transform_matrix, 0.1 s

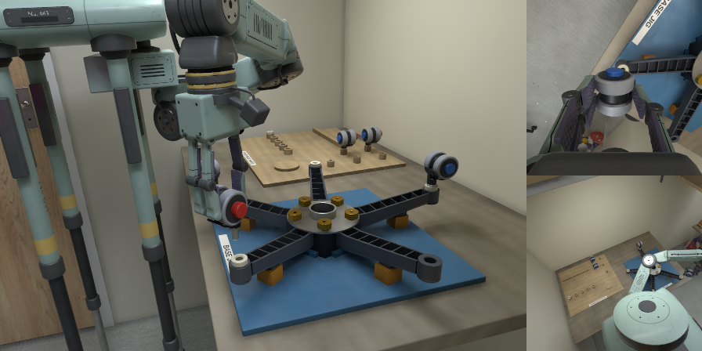R 246 -566 204, 0 0 -100, 83 56 0, 49. Base. Camera 181 -1066 419, 23 91 -35, 96 -26 -6
matrix: -0.561 0.828 0.005 0.246 0.828 0.561 0.001 -0.566 -0.002 0.004 -1.000 0.204; gripper: 0.049
base: 0.000 0.000 0.000

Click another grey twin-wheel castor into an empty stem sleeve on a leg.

matrix: -0.558 0.830 0.006 0.247 0.830 0.558 0.005 -0.566 0.001 0.008 -1.000 0.200; gripper: 0.040
